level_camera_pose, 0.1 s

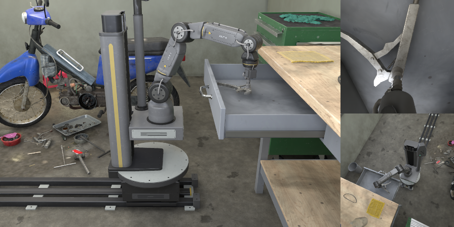R 347 493 1378, 0 100 -1, 98 0 19, 0. Base. Camera 1282, 0 41 91, 100 1 0
R587623595500600499598500519000 B500500500

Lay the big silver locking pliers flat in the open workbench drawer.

R587624595499600500598501520000
